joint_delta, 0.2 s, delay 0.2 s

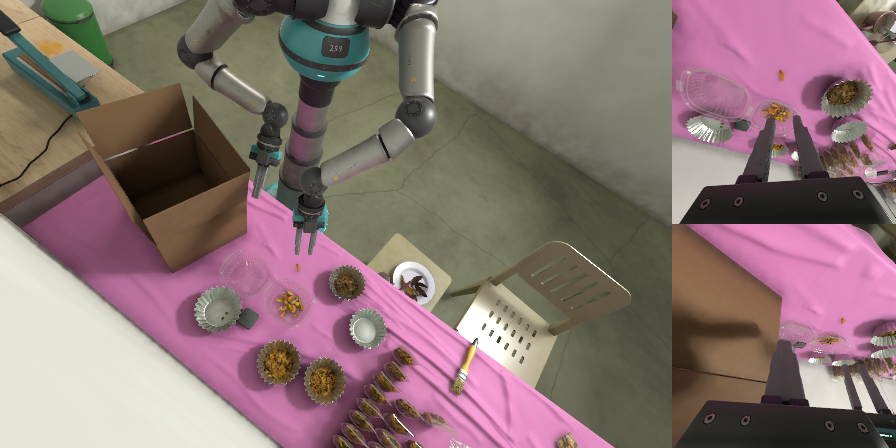R joints -25 34 -38 128 -31 -76 78, 250 -190 161, 59 -25 -77, 39 92 0, 0. L joints 75 -2 -125 74 55 -52 95, 434 -73 150, 38 -4 -93, 10 99 0, 25. Torso joints 412. Camera 799 -243 1013, -44 28 -86, 18 96 22

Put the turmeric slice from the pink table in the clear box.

R499500501505501497497503 L503502502504501498500500 T456
